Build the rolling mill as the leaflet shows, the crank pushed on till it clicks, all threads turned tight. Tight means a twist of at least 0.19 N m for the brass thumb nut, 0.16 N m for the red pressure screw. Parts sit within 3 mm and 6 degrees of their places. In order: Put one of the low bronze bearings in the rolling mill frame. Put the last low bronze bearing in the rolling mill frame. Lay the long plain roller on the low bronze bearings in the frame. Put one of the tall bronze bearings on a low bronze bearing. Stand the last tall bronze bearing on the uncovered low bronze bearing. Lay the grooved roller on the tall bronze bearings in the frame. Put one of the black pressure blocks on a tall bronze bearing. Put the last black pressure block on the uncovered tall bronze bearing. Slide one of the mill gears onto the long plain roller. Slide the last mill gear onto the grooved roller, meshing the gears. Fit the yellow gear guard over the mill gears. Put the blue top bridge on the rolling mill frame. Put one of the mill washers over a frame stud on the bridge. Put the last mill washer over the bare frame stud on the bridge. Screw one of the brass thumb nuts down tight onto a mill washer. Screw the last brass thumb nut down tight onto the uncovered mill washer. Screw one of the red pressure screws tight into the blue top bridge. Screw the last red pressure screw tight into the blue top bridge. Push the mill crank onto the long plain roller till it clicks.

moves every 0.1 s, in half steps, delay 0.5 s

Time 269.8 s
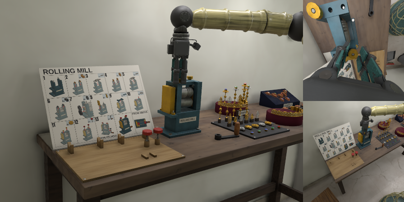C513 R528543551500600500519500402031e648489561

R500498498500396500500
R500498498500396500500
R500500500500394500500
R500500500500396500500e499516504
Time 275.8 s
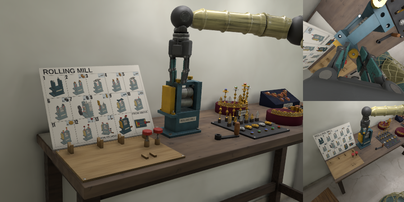C513 R528543551500600500595500470031e648492562

R500500500498396500500
R500500498500400500500
R500498498500414500500
R500498498500436500469
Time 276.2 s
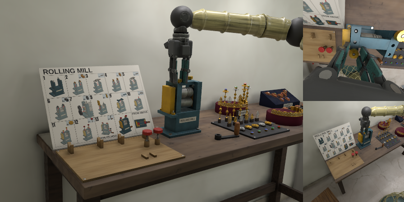C513 R528543551500600500589499546031e647494563

R500500498500466500500
hold
hold
hold
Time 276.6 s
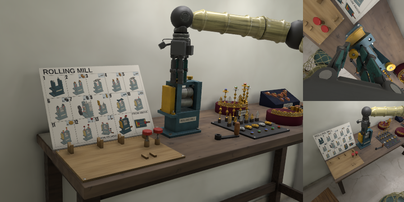C513 R528543551500600500526500596031e647497564

hold
R500500498500528500500
R500500498500556500500
R500500498500580500500e500498500
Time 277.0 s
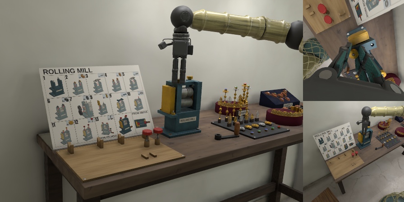C513 R528543552500600500512500599022e647497564

R499500496500594500500
R499500496500600500500
R499500496500602500500
R499500496500602500500
R499500496500602500500
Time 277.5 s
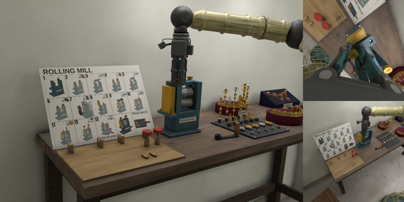C513 R528543552500600500538500592022e647496563

R499500496500602500500e500496498
R499500496500602500500
R499500496500602500500
R499500496500602498500
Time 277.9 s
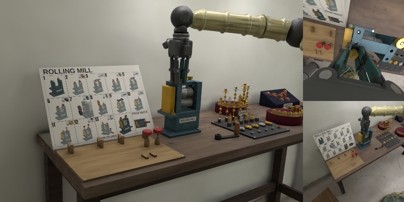C513 R528543552500600500591500541022e648494563

R499500496500602498500
R499500496500602500500
R499500496500602500500e498494498
R499500496500600498500
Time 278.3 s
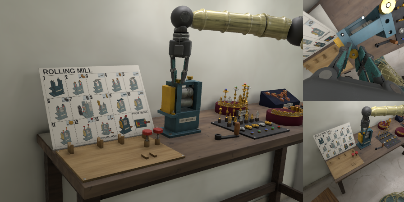C513 R528543552500600500591500458022e648492562

R499500496500596498500
R499500496500582500500
R499500496500560500510
R499500496500530500509
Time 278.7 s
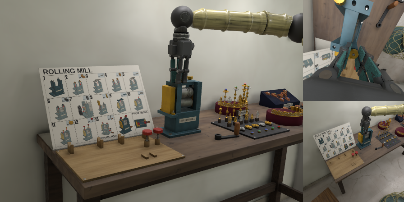C513 R528543552500600500536500407022e648490562

hold
hold
R500498500500490500500
R500498500500470500500
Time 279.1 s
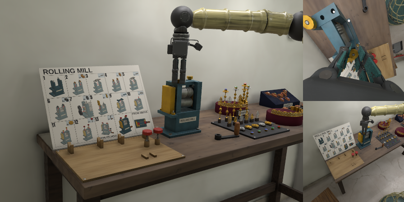C513 R528543552500600500481500402022e648488561

R500498498500446500500
R500498498500424500500
R500500498500410500500e497516505
R500500498500406500500
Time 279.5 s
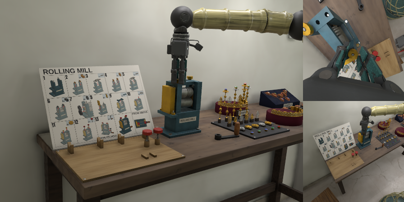C513 R528543551500600500474500403031e648487561

R500500500500406500500
R500498500500406500500
R500498498500410500500
R500500498500426500500
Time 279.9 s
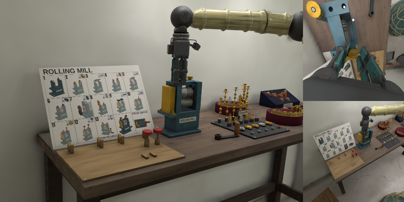C513 R528543551500600500519500402031e648488561

R500500498500448500500
R500498498500474500500
R500498498
hold
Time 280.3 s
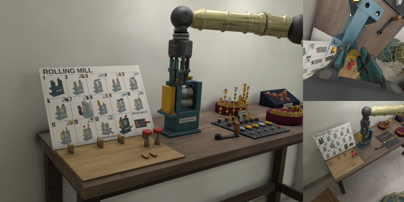C513 R528543551500600500578500438031e648491562

R500500498500500500469
hold
hold
hold
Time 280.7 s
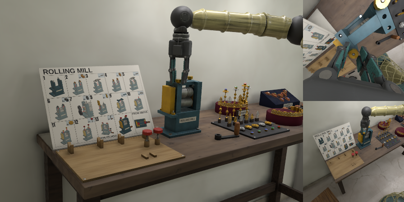C513 R528543551500600500594500466031e648492562

R500498498500510500500
R500498498500536500500
R500498498502562500500e500498500
R500498498502584500500
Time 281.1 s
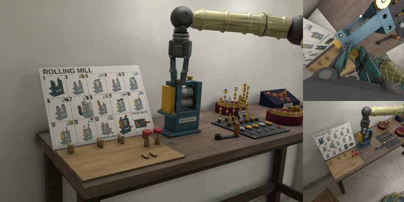C513 R528543551500600500594500466022e648492562

R502498498500592500500
R502498498500578500500
R502498498500560500500
R502498498500552500500
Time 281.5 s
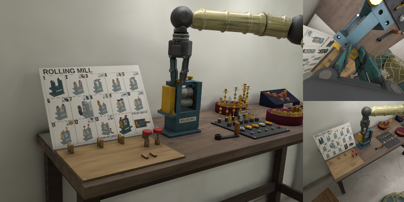C513 R528543551500600500586500450022e648491562

R502498498500552500500
R502498498500552500500
R502498498500552500500
R502498498500552500500e500496498
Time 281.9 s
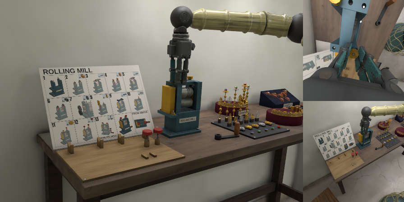C513 R528543551500600500543500410022e648490562

R501498496500548500500
R501498496500536498500
R500498498500484500500
hold
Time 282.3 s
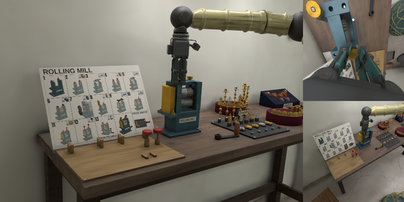C513 R528543552500600500505500400022e648488561

hold
hold
hold
R500498498500496500510
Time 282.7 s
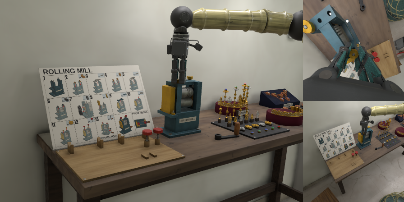C513 R528543552500600500479500402022e648487561

R500498498500496500509
hold
hold
hold
hold
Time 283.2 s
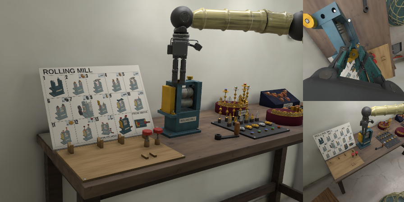C513 R528543552500600500490500401024e648488561

R500488498500502500500
R500472498
R500456498500502500500
R500448498500502500529
R500456498
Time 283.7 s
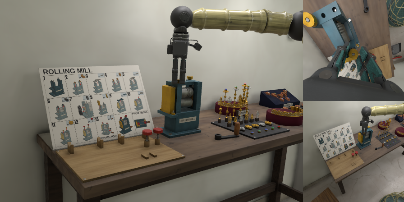C513 R528543552500600500491500400031e648488561

R497468494500498500500
R491484483500490500500
R483496468502482500500
R471512446502472500500
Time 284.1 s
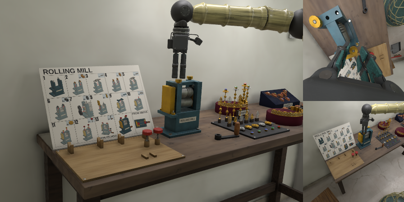C513 R528537552500600500489500401031e648486560

R462522429500462500500
R455528420500456500500
R454532416500452500500e444504491
R454542418498454500500
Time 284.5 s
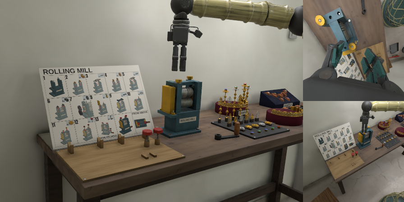C513 R527531549500600500494500400060e647483559

R460556425498458500500
R468572440500466502500
R475582455500476502500
R485592472498486502500
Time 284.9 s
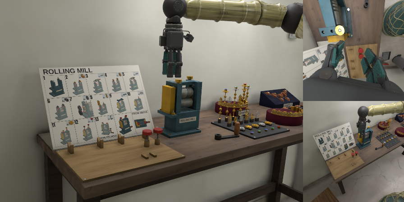C513 R518536534500600501523501403060e638481557

R492594487498492502500
R497582496
R500564498
R500542498500500500500
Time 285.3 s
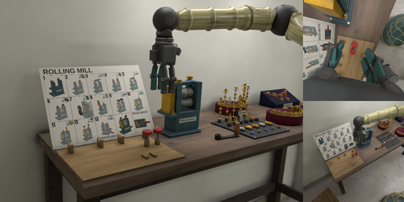C513 R510550520500600501550501413060e626484555

R500528500
R500516500
R500510500
hold
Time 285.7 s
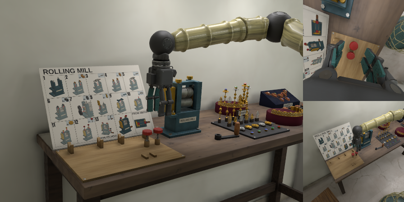C513 R508568517499600500554500416060e621490556

hold
hold
hold
hold
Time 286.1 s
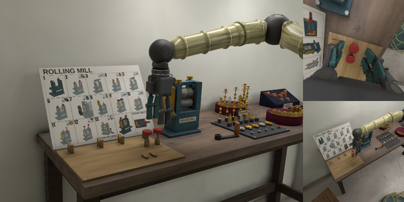C513 R508574517500600500555500416060e620492556

R502510498500500500486e498510502
R501520496e496514503
R501530496e496514503
R500530498
R500526498
R500520498
R500514498
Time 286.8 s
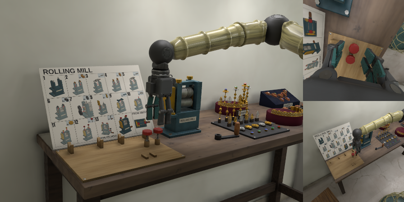C513 R508575517500600500555500416059e620493557

R500508500
hold
hold
hold
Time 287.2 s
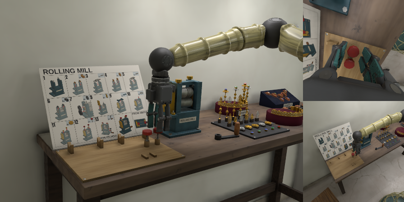C513 R508581516500600500555500416046e619496557

R500498498500500500460
R500500498500500500460
R500500498500500500460
R500500500500500500466
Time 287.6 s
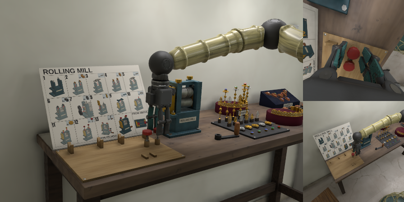C513 R508584517500600500555500416046e619497557

hold
hold
hold
hold
hold
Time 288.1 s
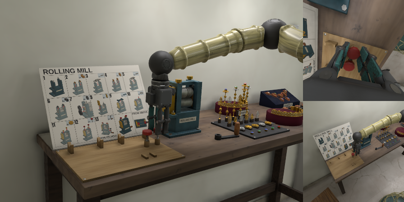C513 R508583517500600500555500416033e619497557

R500486498
R500468498
R502444498
R502424498
R500406500
R500396500500498500500
R507390507502488500500e517468495
R515394516502476498500
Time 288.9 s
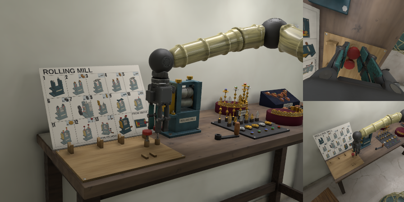C513 R508580517499600500555500416033e619496557

R524404535500458498500
R533416551500440500500
R545430564500424500500
R550442569500414498500
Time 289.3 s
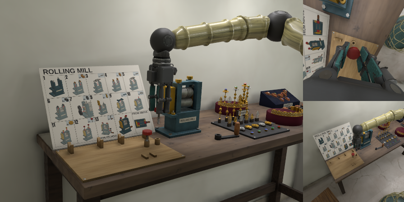C513 R509558517499600500556500417033e624487556

R548448571502410498500
R548450571502410500500
R550452569502412500500e549520514
R550452569500412500500
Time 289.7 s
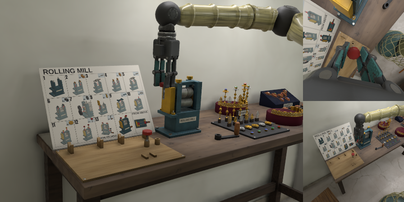C513 R513540524499600500578501437033e630484557

R546454572502412498500
R546456570502414498500
R547460565502416500500
R545470566502416500500
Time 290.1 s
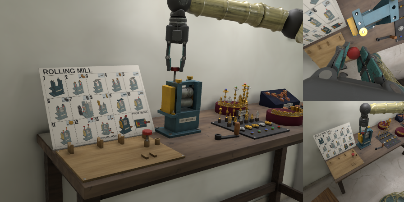C513 R524528539499600500600501498033e642487560

R542488562502422500500
R532514550500436500500
R526536536500452500500
R516550524502468500500
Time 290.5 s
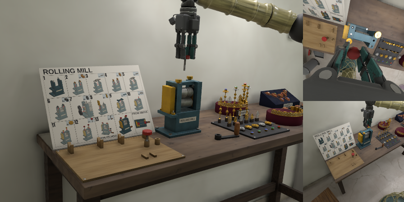C513 R535518555500600500581500559033e652490562

R508552513502482500500
R503544504500492500500
R502530500500496500500
R502516500
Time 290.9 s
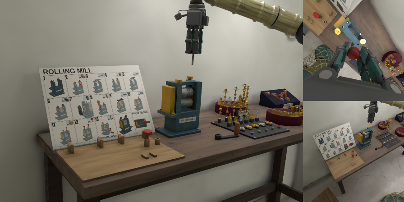C513 R544516568499600500537501593033e659494564

R500508498
Re500510502
hold
hold
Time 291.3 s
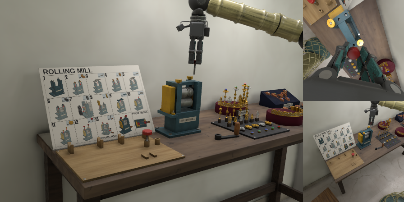C513 R546526572500600500521500598033e663499565

hold
hold
R500498498
hold
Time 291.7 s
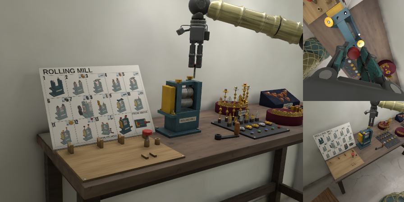C513 R546529572499600500520500598033e664501565

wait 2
R500500498502500498500
R500502498
R500504498502500498500
R500506500
R500508500502500500500
R500510498
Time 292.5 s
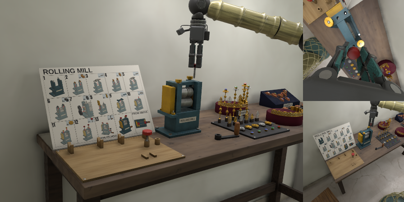C513 R546529572500600500520500598033e663501565

R500510498
R500508498
R500508498
R500508498
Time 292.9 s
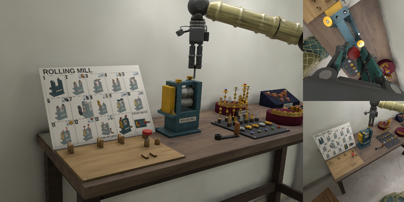C513 R546530572501600501520499598033e663501565

R500508498
R500506498
R502504498
R502502498
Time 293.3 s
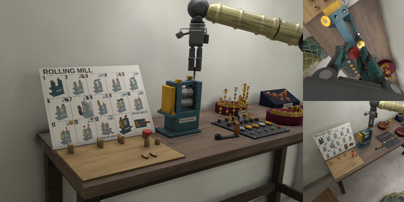C513 R546533572501600502520498598033e663501565

R500500498
hold
R500502498
hold
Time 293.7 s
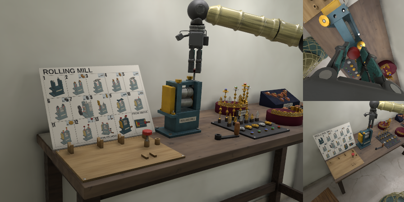C513 R546535572501600502520498598033e664502566

hold
R500502498498528500500
R500502498498560502500
R500502498498582502500
R500502498498596502500
R500502498500602500500
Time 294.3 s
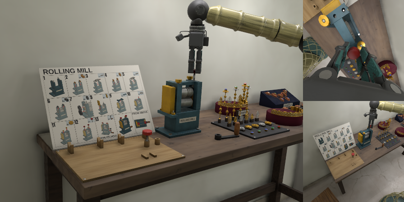C513 R546535572501600502520498598033e664502566

R500502498500604500500
R500502498500604502500e500500500
R500502498500604502500
R500502498500604502500
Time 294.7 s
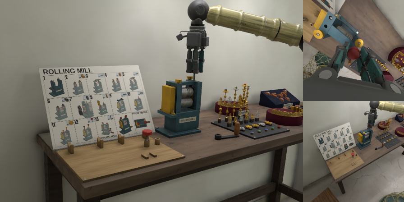C513 R546535572501600501562499578033e664501565

R500502498500604502500
R500502498500604502500
R500502498502604502500e500500500
R500502498502604500500
